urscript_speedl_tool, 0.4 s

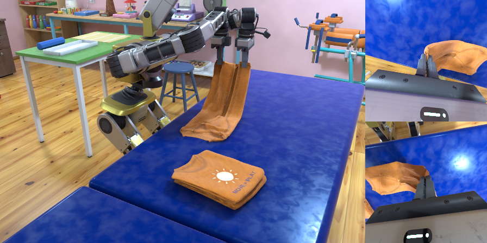R 164 407 1480, 2 100 4, 42 -4 91, 3. L 268 408 1436, 2 100 3, -42 4 -91, 4. Base. Camera 615, -1 43 90, 100 1 0

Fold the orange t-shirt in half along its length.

speedl(in_tool([0.000, 0.059, -0.002, -0.06, -0.01, 0.00]), a=5) # right
rq_move(245) # right
speedl(in_tool([0.000, -0.059, -0.003, 0.07, 0.01, 0.00]), a=5) # left
rq_move(244) # left
set_base([0.000, 0.000, 0.000])
